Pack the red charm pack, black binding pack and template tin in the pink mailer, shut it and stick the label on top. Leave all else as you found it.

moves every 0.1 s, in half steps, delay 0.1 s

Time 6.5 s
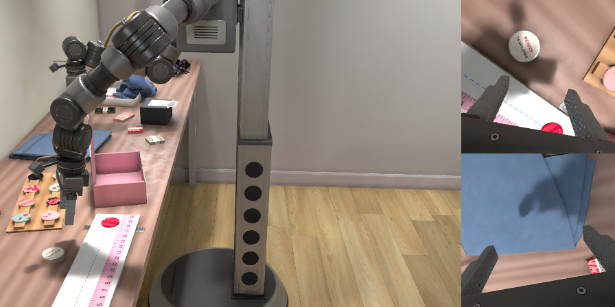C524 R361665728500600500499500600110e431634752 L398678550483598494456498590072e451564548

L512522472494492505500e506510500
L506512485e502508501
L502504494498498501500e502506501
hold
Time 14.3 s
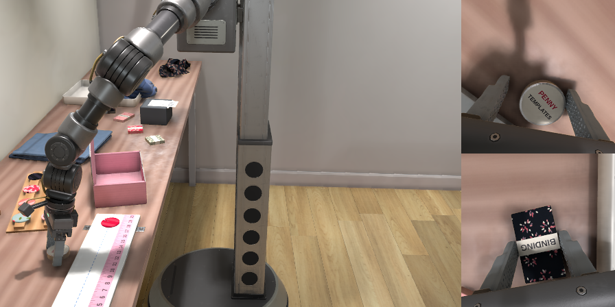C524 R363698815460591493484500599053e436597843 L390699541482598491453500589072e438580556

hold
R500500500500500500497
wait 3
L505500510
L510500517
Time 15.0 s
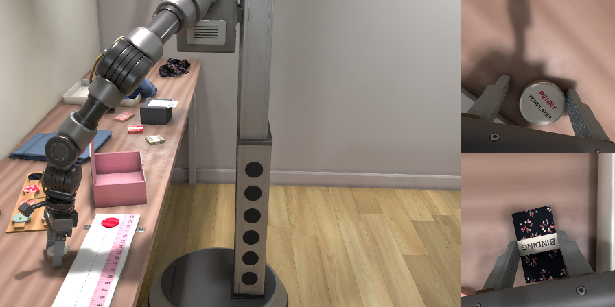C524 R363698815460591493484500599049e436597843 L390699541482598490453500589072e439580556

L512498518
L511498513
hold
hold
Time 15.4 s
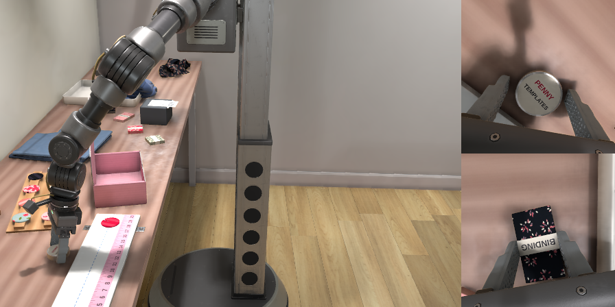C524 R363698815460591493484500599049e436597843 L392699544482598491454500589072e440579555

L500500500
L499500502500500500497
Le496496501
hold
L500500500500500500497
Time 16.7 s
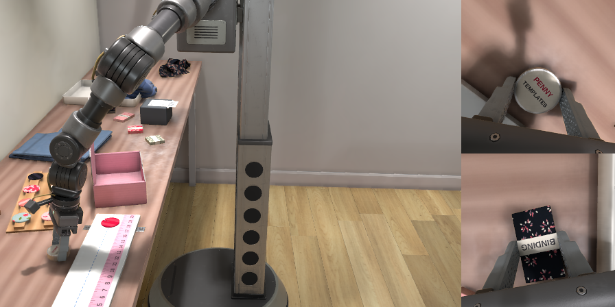C524 R363698815460591493484500599049e436597843 L392699545482598491453500588057e440579555

L500500500
L500500500500500500497
hold
hold
R502480501 L500478500
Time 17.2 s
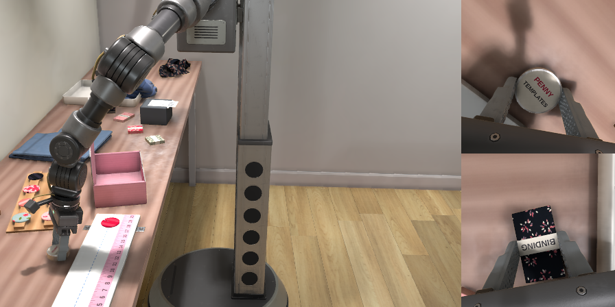C524 R363698815460591493484500599049e436597843 L392699545482598491453500588055e440579555

R502458499 L506454502
R506428495 L528434512501504498500
R512412487e510450532 L554428528501508496500
R524402474e511446532 L576428547502512494500
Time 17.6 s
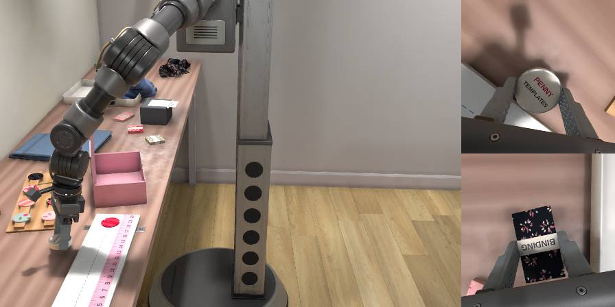C524 R364686814460591493484500599049e438591848 L397688547483598491456500590055e447570550

R534404460e513450529 L586432562502516494500
R537416457500500500500 L588440577504520493500
R535430458 L583446588504524493500
R525452470 L571456601504526493500
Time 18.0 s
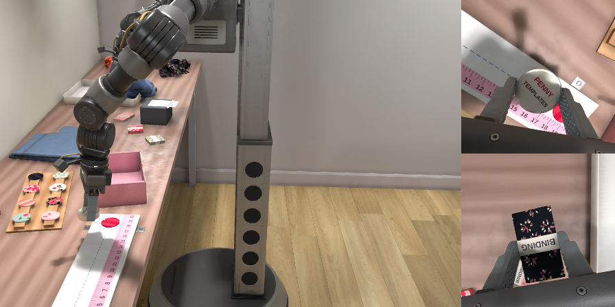C524 R371669806460591493484500599049e441582853 L414675561486599495468501595055e461560546

R516468482 L559462613504528493500
R507486491 L544472623504530493500
L530482627506532493500
L516492632506534495500e429530515
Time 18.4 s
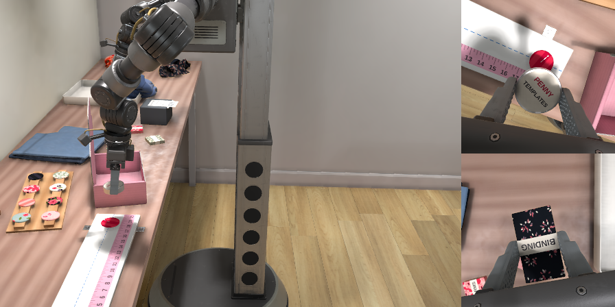C524 R373664804460591493484500599049e441581853 L423669585489599500488499599055e460561546

L506498631505534497500e409542526
L494504631504534501500e390554541
L489510632504534501500
L480514629503534503500
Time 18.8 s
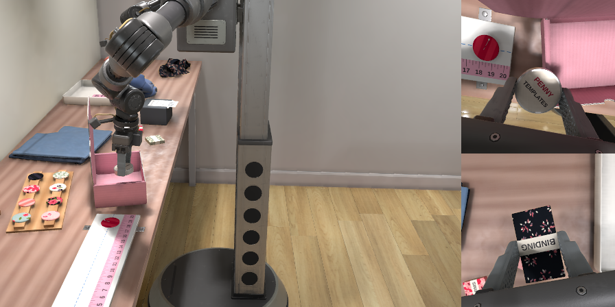C524 R373665803460591493484500599049e441581853 L423669612490599505512497599055e440571553

L473516630503534503500
L469518630503536505500
L466518626502536509500e384552612
L467514613501534511500e402538611
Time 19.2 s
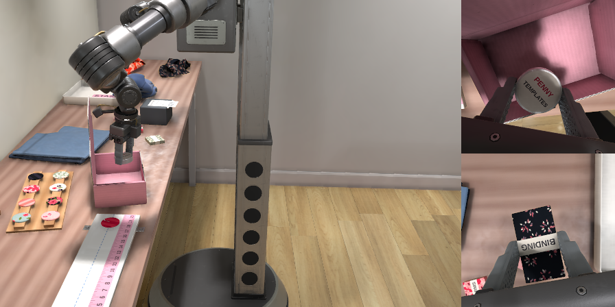C524 R373665804460591493484500599049e440581853 L417673638488599509536496593055e415583573

L472510598499530510500
L482504572500524508500
L489500545500516506500
L496498520501508504500
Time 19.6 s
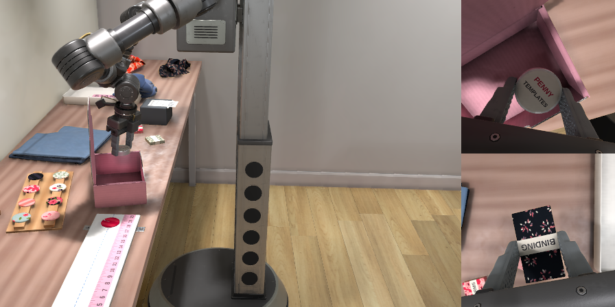C524 R373665804460591493484500599049e440581853 L413674653484598511552499585055e403588589

hold
hold
hold
hold
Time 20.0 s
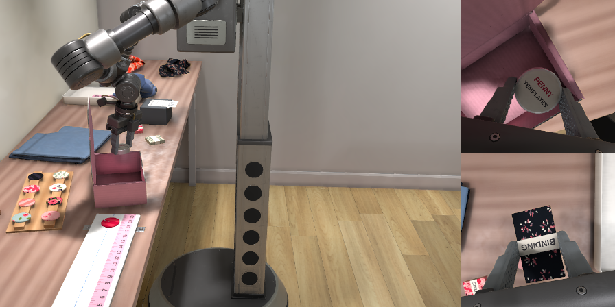C524 R373665804460591493484500599049e440581853 L413674654483598512553499585055e402588590

L496530499498502499500
L495560496498502501500
L497576495
L499574496
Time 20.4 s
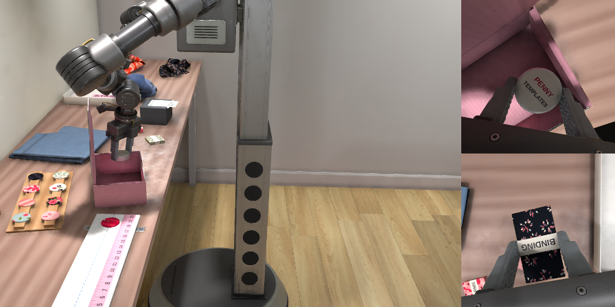C524 R373665804460591493484500599049e441581853 L412683654483598510554500584055e407595588

L501572498
L501566498e529532494
L500548500
L500528500
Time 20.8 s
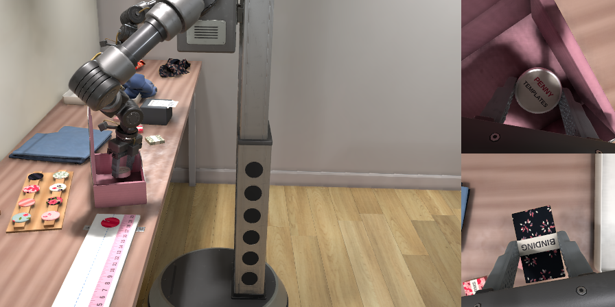C524 R373665804460591493484500599049e441581853 L412696653482598510554501584055e413601587

hold
hold
hold
L500500500
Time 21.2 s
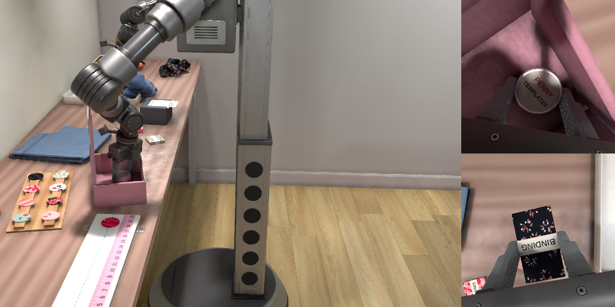C524 R373665804460591493484500599049e441581853 L412698653482598511554501584055e414602587

hold
L500500500500502500510
hold
L500500500500500500500
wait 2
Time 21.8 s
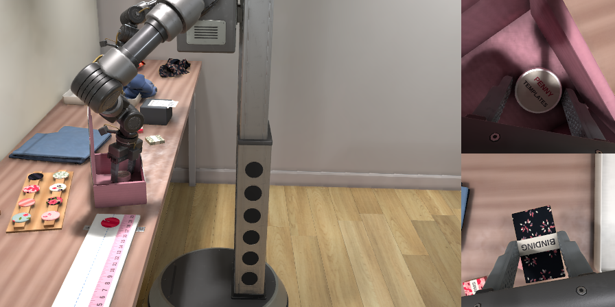C524 R373665804460591493484500599049e441581853 L412698653482598511554500584065e414602587

hold
L502482501
L502460501
L500438500
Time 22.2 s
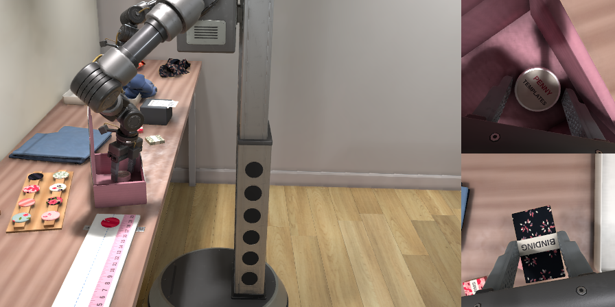C524 R373665804460591493484500599049e441581853 L412694654482598511554500584065e413601586

L498428499
L499420502e454452514
L499418502500500500511
L499418502
